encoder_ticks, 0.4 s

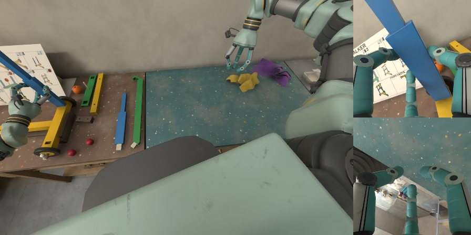R joints 102 60 -109 68 -107 120 -110, 471 -463 241, -25 23 -94, -27 -95 -16, 32, tips 0 -25 147, 21 12 147, -21 12 147. L joints 41 55 -57 73 -112 -19 -82, 701 403 204, 97 -26 1, -26 -97 0, 47, tips 0 36 147, 24 -17 145, -24 -17 145. Torso joints 389. Base. Camera 89 -25 648, 48 -19 -86, -37 -93 0
3211,2730,808,2820,826,3414,801,32,0,-25,147,21,12,147,-21,12,147,2518,2671,1400,2884,776,1830,1118,47,0,36,147,24,-17,145,-24,-17,145,389,0,0,2048

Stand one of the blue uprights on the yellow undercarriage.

3211,2730,808,2820,826,3414,802,32,0,-25,147,20,11,146,-21,12,147,2518,2669,1396,2878,774,1822,1126,32,0,25,144,20,-12,143,-20,-11,143,389,0,0,2048
